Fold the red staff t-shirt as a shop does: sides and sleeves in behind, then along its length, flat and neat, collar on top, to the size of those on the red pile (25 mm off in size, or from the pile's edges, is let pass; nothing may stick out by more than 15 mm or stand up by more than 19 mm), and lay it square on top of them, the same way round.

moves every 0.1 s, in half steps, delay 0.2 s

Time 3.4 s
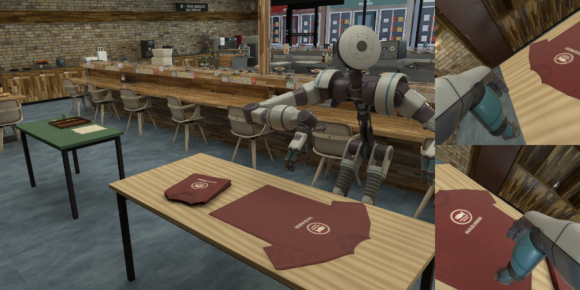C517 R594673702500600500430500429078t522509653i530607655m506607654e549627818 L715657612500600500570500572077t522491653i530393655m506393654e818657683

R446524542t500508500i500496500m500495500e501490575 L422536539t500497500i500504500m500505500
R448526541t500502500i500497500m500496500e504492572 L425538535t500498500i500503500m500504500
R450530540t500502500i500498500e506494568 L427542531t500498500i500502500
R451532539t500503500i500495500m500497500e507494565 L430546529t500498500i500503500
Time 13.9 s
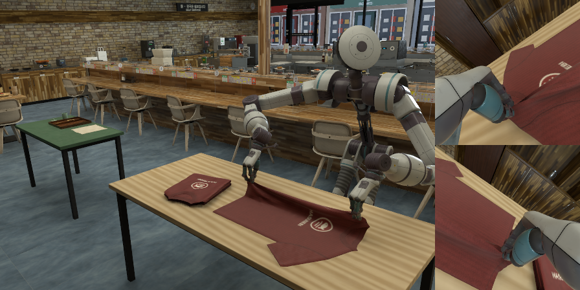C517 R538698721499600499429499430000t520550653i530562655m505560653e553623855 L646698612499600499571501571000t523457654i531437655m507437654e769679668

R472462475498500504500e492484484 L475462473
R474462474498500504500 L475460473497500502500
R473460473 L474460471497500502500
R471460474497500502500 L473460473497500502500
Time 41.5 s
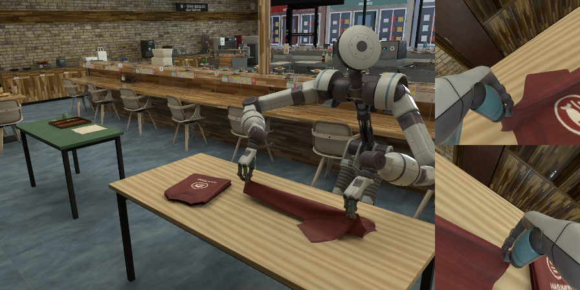C517 R534695717499600499429499430000t522547653i529564655m504558653e552624851 L640695611500600499571501571000t521454654i530436655m506438654e761679667

R522466524 L526466526
R526464526498500501500 L527466527
R525464524 L526464526500500500500
R525466527 L529466526498500501500
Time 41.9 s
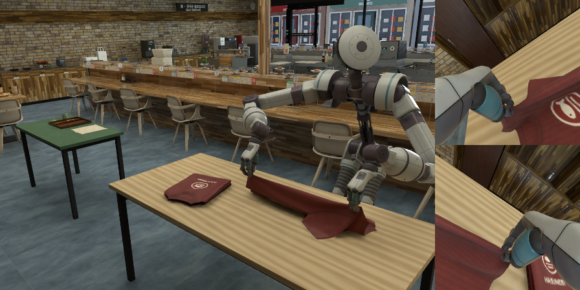C517 R538688722499600498429498430000t522547653i529564655m504558653e553621857 L645688616499600498571502571000t521454654i530436655m506438654e767677666

R524466525500500500500 L527466527
R524466525 L527468527
R526468526499500503500e505476526 L527468527501500502500
R526468526 L527468527
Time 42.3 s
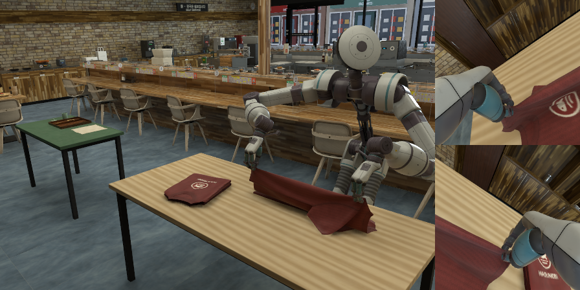C517 R544680728498600497429497430000t522547653i529564655m504558653e554617863 L652680623498600497571504571000t521454654i530436655m506438654e773675667

R526468526498500501500 L529468526498500501500
R525468527 L529468526
R526468529498500501500 L527470527498500501500
R527468527 L527468527
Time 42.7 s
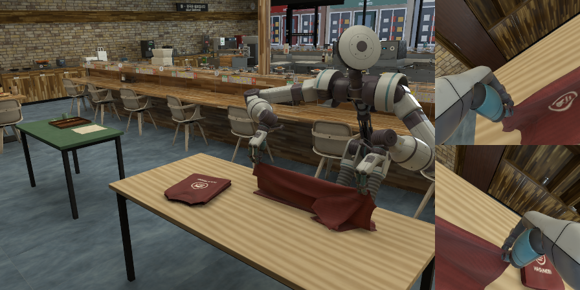C517 R550673734496600496429495430000t522547653i529564655m504558653e556613869 L658673628496600496570506571000t521454654i530436655m506438654e779673667

R527470527 L529470529
R526470526498500501500 L527468527498500501500
R526470526 L527472527
R524474525499500503500 L526474526498502501500
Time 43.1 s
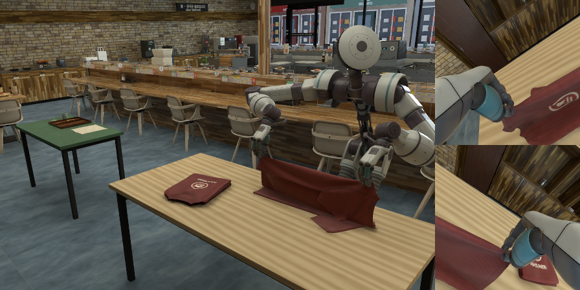C517 R555667739495600495429493430000t522547653i529564655m504558653e558609875 L663667634495600495570507571000t521454654i530436655m506438654e784671668

R521476522 L523476521
R519482519 L519482519500500500500
R514486515500500500500 L514486515
R509490511 L509488511500500500500
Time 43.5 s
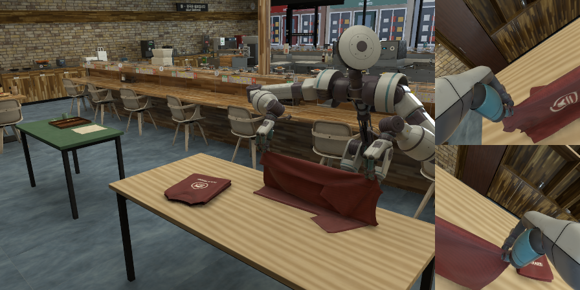C517 R560662744494600494429492430000t522547653i529564655m504558653e560607880 L668662639494600494571509570000t521454654i530436655m506438654e789669669

R507492507 L507492507
R505494504 L505496504
hold
hold
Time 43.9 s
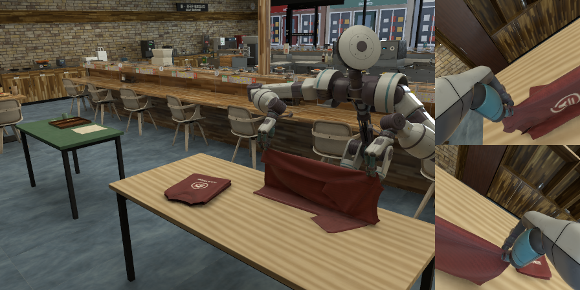C517 R562660745494600494429491430000t522547653i529564655m504558653e561606882 L670661640494600494571509570000t521454654i530436655m506438654e790669669

hold
hold
hold
hold
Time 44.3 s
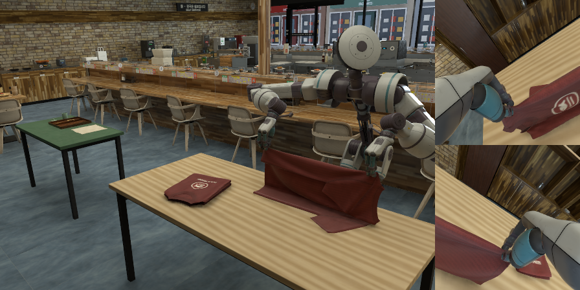C517 R561661745494600494429492430000t522547653i529564655m504558653e561606881 L670661640494600494571509570000t521454654i530436655m506438654e790669669

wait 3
R498506501 L500504500
R498510501 L500510500
R499516498502500499500 L499516498502500499500
R498520497 L498520497
R495526496503500498500 L496524493503500498500
R493526493502500496500t504538483 L493526493502500496500
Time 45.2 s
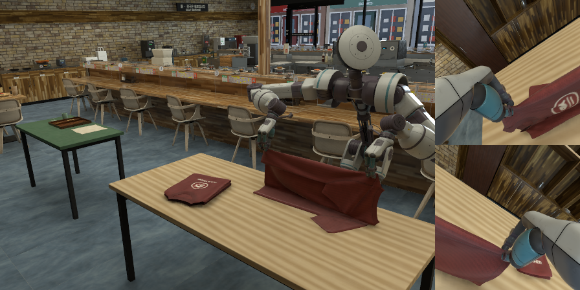C517 R561663745494600495429492430000t522547653i529564655m504558653e561607881 L670663640494600494571508570000t521454654i530436655m506438654e790670670

R487524487502500496500 L487524487502500496500
R482522483503500498500e490506480 L482524483504500495500
R475520476505500497500i499475488e485504469 L478522476505500497500
R471518471504500495500e485510467 L471518471505500497500
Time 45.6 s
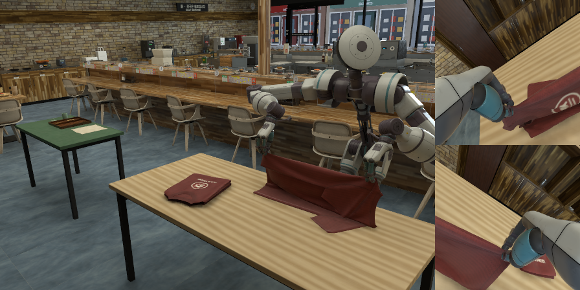C517 R559669743497600497429496430000t522547653i529565655m504558653e559609878 L667669638498600497571504570000t521454654i530436655m506438654e788671669

R471520471504500495500 L470518469504500495500
R471520474504500495500 L470518469504500495500
R472520475504500495500 L473520473504500495500
R474522474505500497500 L473522473505500497500
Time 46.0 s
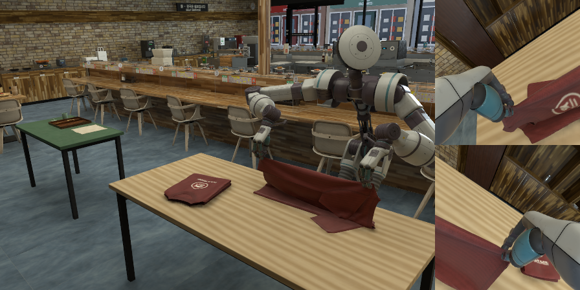C517 R554673737500600500429500429000t522547653i530565655m504558653e556612871 L662673632501600500571499570000t521454654i530436655m506438654e780671666

R476524475507500496500 L473524473505500497500
R476526475506500494500 L473526473504500495500
R476526478506500494500 L475526473506500494500
R479526478506500494500 L478526476506500494500
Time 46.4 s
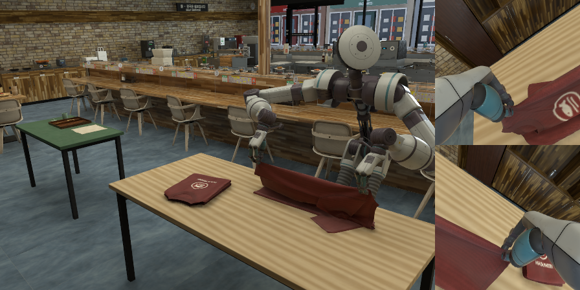C517 R548678732505600505429507430000t522547653i530565655m504558653e554615863 L655679626505600505571493570000t521454654i530436655m506438654e773672664

R481524481504500495500 L481524481504500495500
R483522485505500497500 L486522485504500495500
R485520488503500498500 L490518488
R491516489503500498500 L491516489503500498500
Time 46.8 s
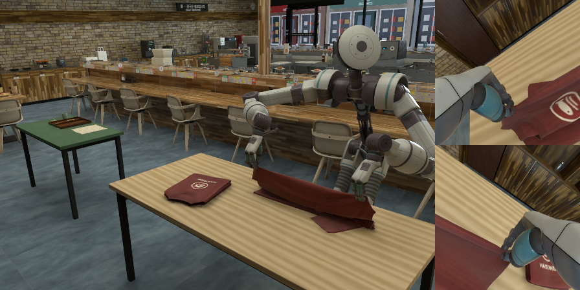C517 R544683728509599508430512430000t522547653i530565655m504558653e552618857 L652683622509599509571488570000t521454654i530436655m506438654e766673662

R493512493 L493514493
R494508494502500499500 L495510496502500499500
Re498494497 L499504498
hold
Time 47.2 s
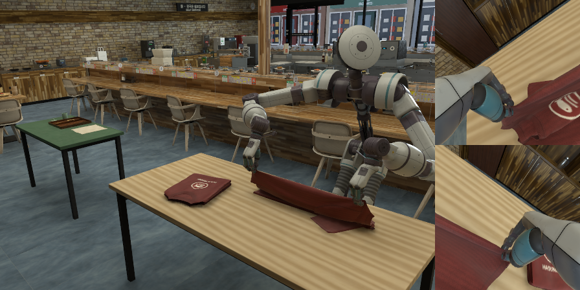C517 R542687726511599511430515430000t522547653i530565655m504558653e552619854 L650687620511599511570485569000t521454654i530436655m506438654e764674662

hold
hold
hold
hold
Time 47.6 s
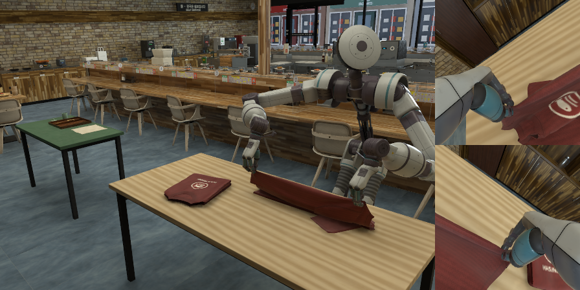C517 R542687726511599511430515430000t522547653i530565655m504558653e552618854 L650687620511599511570485569000t521454654i530436655m506438654e764673662

hold
R500500500 L500500500
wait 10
R498504497 L498504497
R494508494501500497500 L494508494501500497500
R490512492502500496500 L490512492502500496500
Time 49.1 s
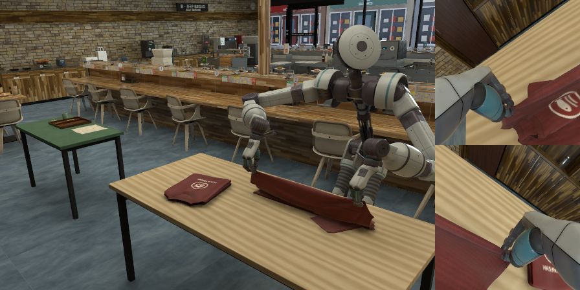C517 R542687726511599511430515430000t522547653i530565655m504558653e552619854 L650687620511599511570485569000t521454654i530436655m506438654e764673662

R488514489503500498500 L487514487502500496500
R486520485505500497500 L485518484505500497500
R482522483504500495500 L482522480504500495500
R479526478504500495500 L478526476504500495500
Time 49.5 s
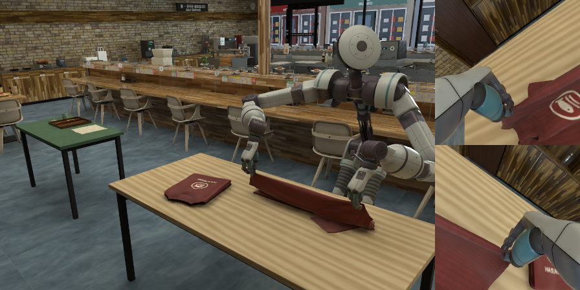C517 R539691723514598514431520431000t522547653i530565655m504558653e551620850 L647691617514598514570480569000t521454654i530437655m506438654e760674661

R475528476506500494500 L474526474506500494500
R474528474507500496500 L473528473506500494500
R471526474507500496500 L471526471504500495500
R473526473504500495500 L473528473504500495500
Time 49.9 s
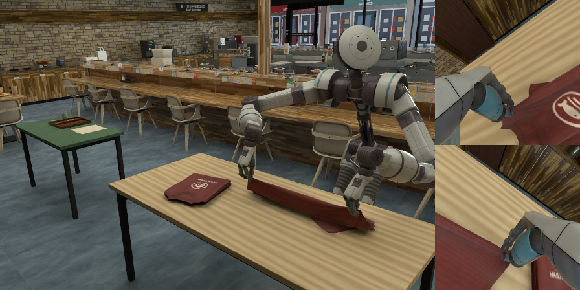C517 R534697718518597518432526432000t522547653i530565655m504558653e550623842 L641697612518597518569474568000t521454654i530437655m506438654e752673659

R473526473504500495500 L474528471504500495500
R474528474505500497500e496506457 L475526473504500495500
R474528474507500496500 L475528476504500495500
R474528474506500494500 L478528476504500495500
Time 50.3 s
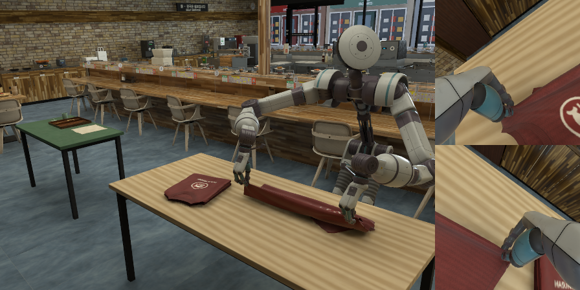C517 R528703712522595522433531433000t522547653i530565655m504558653e550626833 L636703606523595522567469567000t521454654i530437655m506438654e743673658

R474528474504500495500 L479528478507500496500
R474530474505500497500 L479528478506500494500
R474530474507500496500 L480530480506500494500
R476530475507500493500 L480530480506500494500
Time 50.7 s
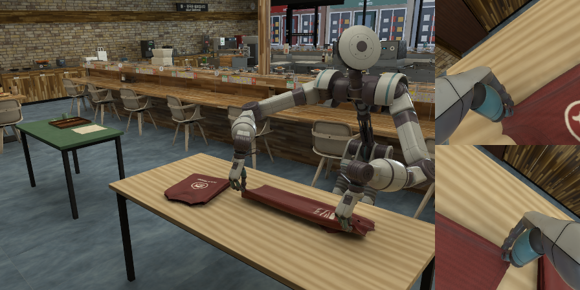C517 R523708708526593525434536434000t522547653i530565655m504558653e550629823 L632708602526593526566463565000t521454654i530437655m506438654e734671657

R475532476507500493500 L481532479506500494500
R476528478506500494500 L481528481506500494500
R480524480507500496500 L485524484506500494500
R483518485505500497500 L488518486504500495500
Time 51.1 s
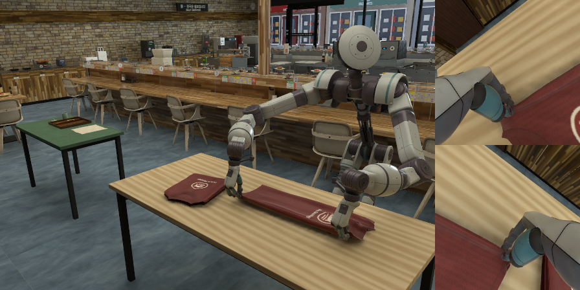C517 R518715702532590531437544436000t522548653i530565655m504558653e551632811 L627715598531590531564456563000t521454654i530437655m506438654e725669656

R487514487 L490514488
R489510490502500499500 L492508491499500498500
R493506493 L494506494
L496504498500500500500
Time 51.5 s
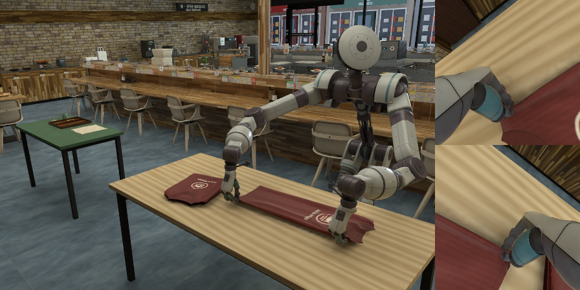C517 R516717700533588533438547437000t522548653i530565655m504558653e553633804 L625717596533588533563453562000t521454654i530437655m506438654e720667655

R499502498 L499502498
hold
hold
hold
hold
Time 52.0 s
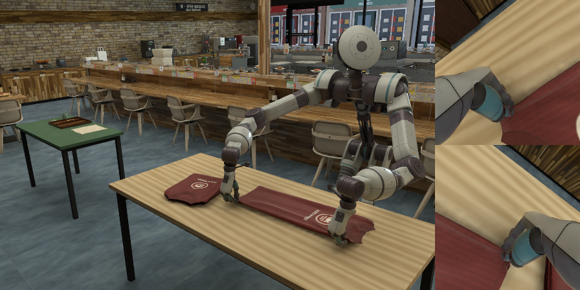C517 R515718699533588533438547437000t522548653i530565655m504558653e553633803 L625718596533588533563453562000t521454654i530437655m506438654e719667655

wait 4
R496500498 L499500498
R493500493 L498500497
R491500489 L495500496
R488500489e501492480 L495500496
R487500487 L494500494
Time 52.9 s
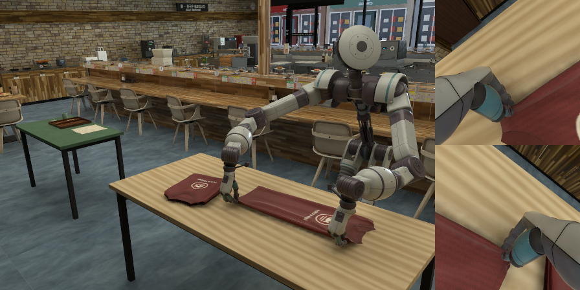C517 R514718698533588533438547437000t522548653i530565655m504558653e553633801 L625718595533588533563453562000t521454654i530437655m506438654e718667655

R487500487 L496500493
R487502487 L497502495
R487500487 L497502495
R488498489
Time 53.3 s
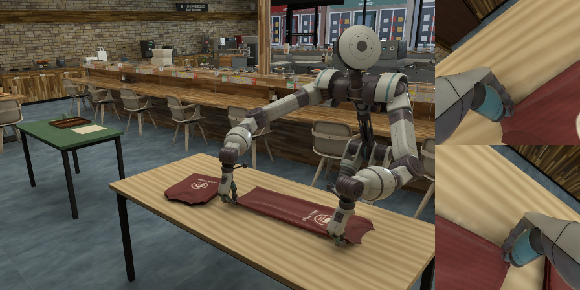C517 R512718696534588533438547438000t522548653i530565655m504558653e554633796 L624718594533588533563453562000t521454654i530437655m506438654e717666655

R492500491 L498500497
hold
hold
R498500501
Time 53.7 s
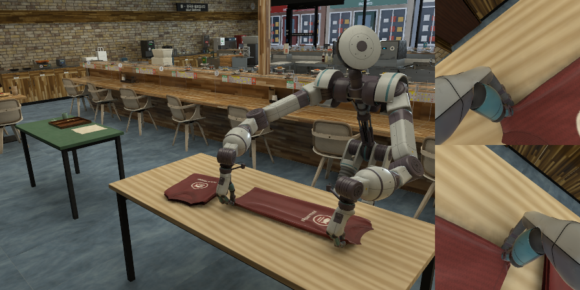C517 R509718693533588533438547437000t522548653i530565655m504558653e555633793 L623718593533588533563453562000t521454654i530437655m506438654e716665655

hold
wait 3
Rm503491495 Li498526487
Rt502524490i499487494m502499498 Lt504473489i499512495m500501498
Rt500497498i499509499m501519502 Lt501500497i500491499m500485500
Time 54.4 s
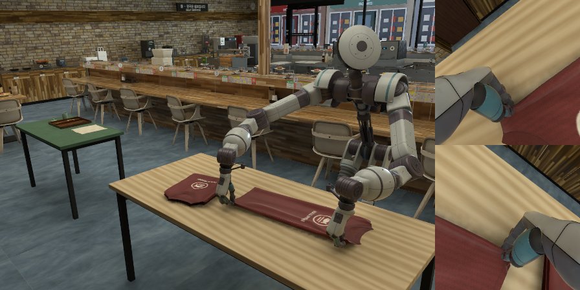C517 R509718693533588533438547437000t522548653i530565655m504558653e555633793 L623718593533588533563453562000t521454654i530437655m506438654e716665655

Rt499478500i499523500m500528502 Lt500520500i499477500m500479501
Rt499474501i499521500m501523501 Lt501525501i499474499m500475501
Ri500519500m501517499 Lt500521501i500479499
Rt500493500 Lt500508500m500492500
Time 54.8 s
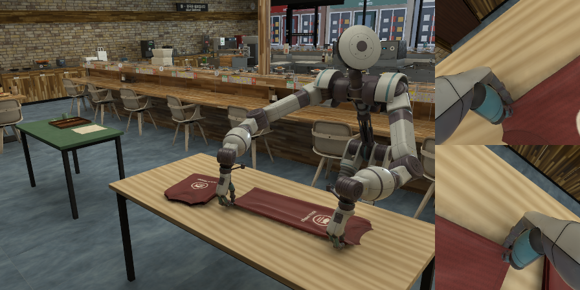C517 R509718694533588533438547437031t521531653i529582654m506583655e555633793 L623718593533588533563453562031t521468653i530418655m506416654e716665655

Ri500508500 Lt500501499i500492500m500496500
Rt500501500i500507501m500503501 Lt500499500i500494501
L497506499
Ri500507501
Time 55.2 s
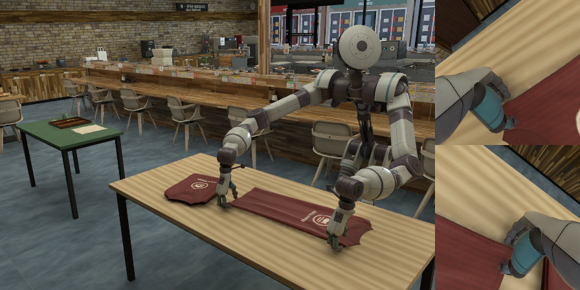C517 R509717694533588533438547437045t521524653i530589654m506591654e555632793 L623717593533589533563454562046t521476653i530410653m506409654e716665655

R499506498m499502501 Li500494502m500498501
R498506497i501507501
L496506498i500493502
R498504497i501507501 L496506498
R498504497i500507501m500502500 L496506498i501492501
R498504497i500507501 L498504497
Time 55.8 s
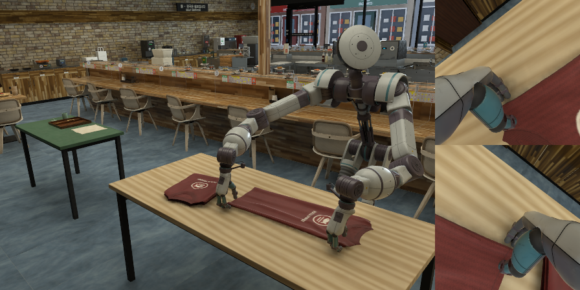C517 R509717693533589533438546437046t521525653i530590654m505591655e555632793 L623717593533589533563454562046t521475653i530411655m506408655e716665655

R498504497 L495504496i501491501
R495502496m500499500 L495502496m499500500
R495502496 L495502496i500492500m500501500
R497500495 L495500496
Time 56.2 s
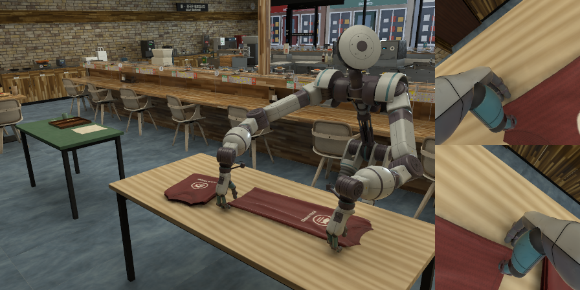C517 R509717693533588533438547437048t521525653i530592655m505593655e555632792 L622717593533589533563454562047t521475653i530409655m506407655e715664654

R497500495i499504501 L493500497
R496500493i499503501 L492500495
R496498493i500501500 L494498494i499498501
R493496493 L493496493
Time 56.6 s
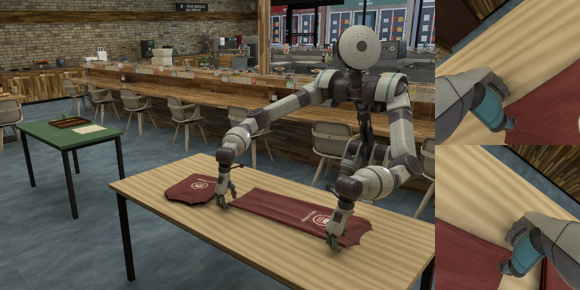C517 R508716692533588533438547437048t521525653i530595655m505592655e555632791 L621716592533589533563453562049t521475653i530404655m506408655e713664654

R492492491498500504500i500499500 L491492494497500502500i499501500
R492488491493500507500i500496500 L491488494493500507500i500502500
R493482493489500509500i500496499 L492482491491500508500i500504499
R491478494489500509500 L492478491492500510500i501504500
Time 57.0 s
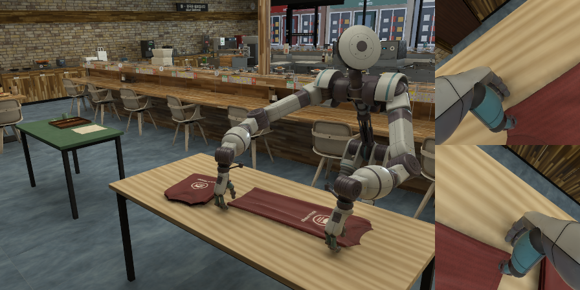C517 R506715690532589532437545437048t521525653i530595655m505592655e555631791 L620715590532589531563455563049t521475653i529404655m506408655e713663654

R493476493491500508500 L492474495492500510500
R495474496492500510500 L498474497489500509500i500502500
R500464500487502513500e484484549 L499466498485500514500
R505454504482500516500e482482567 L504456502483500518500
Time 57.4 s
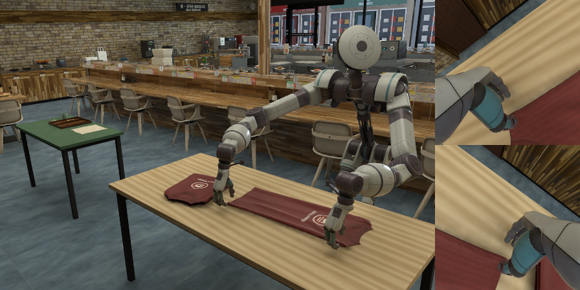C517 R504710689525594525434535434046t521525653i530591654m505592655e553630796 L618710589525594524567465566047t521475653i530408655m506408655e717664654

R508444509480500520500e483482576 L507446507481500519500
R511442510480500518500 L508442509481500519500
R506462506488500510500 L504462507489500512500
R501490502
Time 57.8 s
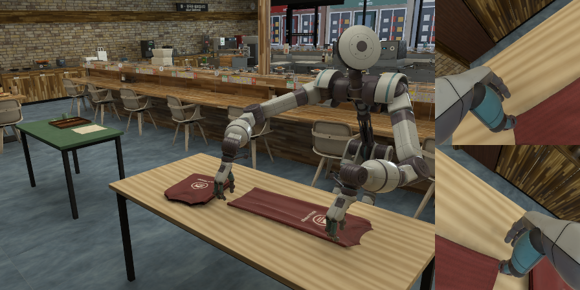C517 R505700689513598513430518431046t521525653i530591654m505592655e550626811 L618701589513598513570482569047t521475653i530409655m506408655e728668655

L496504498
hold
hold
hold
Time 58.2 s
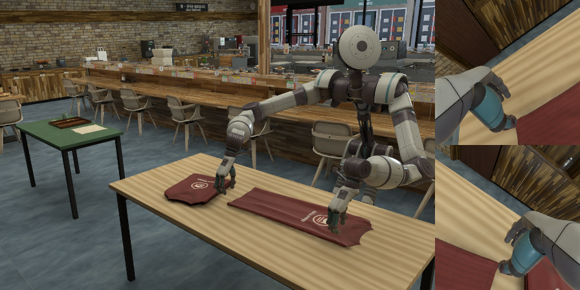C517 R505698689510599510430514430046t521525653i530591654m505592655e549626813 L618698589510599510570486570047t521475653i530409655m506408655e729669655

R501496502 L501498502
L501498502
L500500500
hold
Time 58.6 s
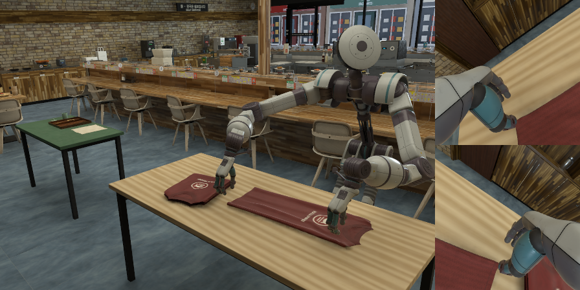C517 R505697689510599510430514430046t521525653i530591654m505592655e549626813 L618697589510599510570486570047t521475653i530409655m506408655e729668655

R501500502
hold
hold
B499498502
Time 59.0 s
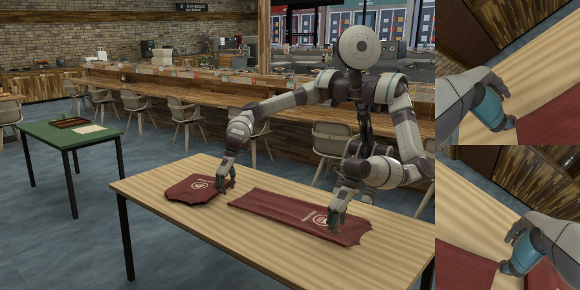C517 R505697690510599510430514430046t521525653i530591654m505592655e549626813 L618697589510599510570486570047t521475653i530409655m506408655e729668655

B499495504
B498493506
B497491508
B496489510
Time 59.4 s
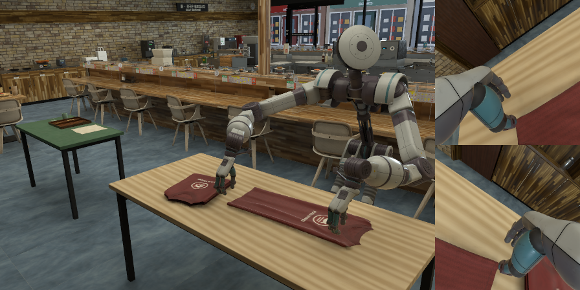C517 R506697689510599510430514430046t521525653i530591654m505592655e548626813 L619697589510599510570486570047t521475653i530409655m506408655e730668656

B496486512
B495484514
B494482516
B493480517
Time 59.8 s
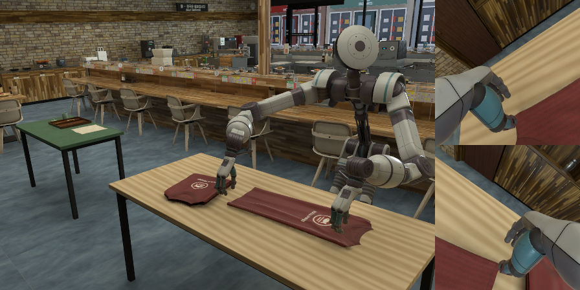C517 R507697687510599510433514427046t521525653i530591654m505592655e545626812 L624697591510599510568486572047t521475653i530409655m506408655e732668662

B493477519
B493475521
B492474523
B491472524
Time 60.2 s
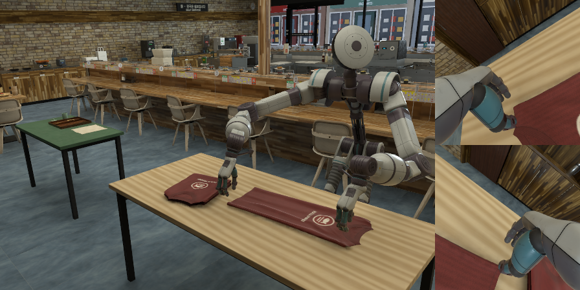C517 R509697684509599511437514423046t521525653i530591654m505592655e540626812 L631697596509599511563486576047t521475653i530409655m506408655e734668672

B491470526
B491469527
B490467528
B490466529
